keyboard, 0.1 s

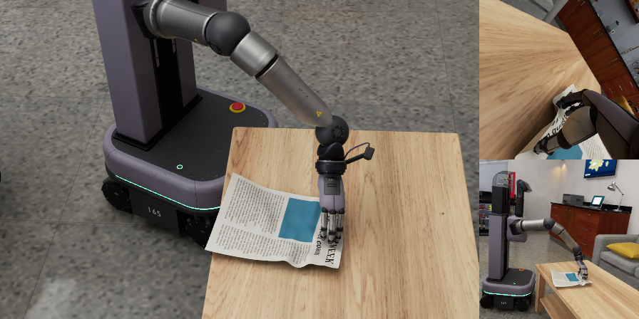R 142 1247 1170, -6 100 -1, -2 -1 -100, 71, tips 12 -3 105, 17 79 105, 3 83 105, -11 75 102. Camera 1699, -3 67 74, 100 5 0

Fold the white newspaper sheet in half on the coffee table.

> a2 r12 w1 z4 thumb 0 -1 0 index 0 2 0 ring 0 4 0
